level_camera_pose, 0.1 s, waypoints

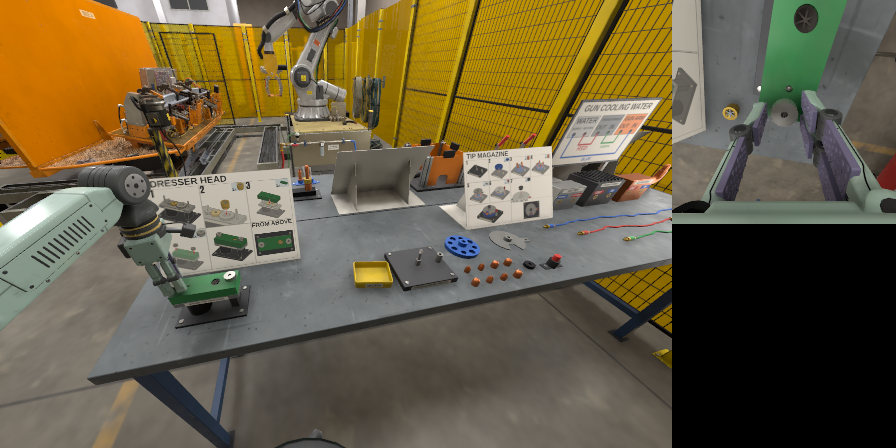R -385 415 362, 0 100 0, 41 0 -91, 35. Base. Camera 534, 0 57 82, 100 0 0
R404604340500600500541500409035 B500500500

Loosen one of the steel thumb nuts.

R404604340500600500510500400035 B500501500
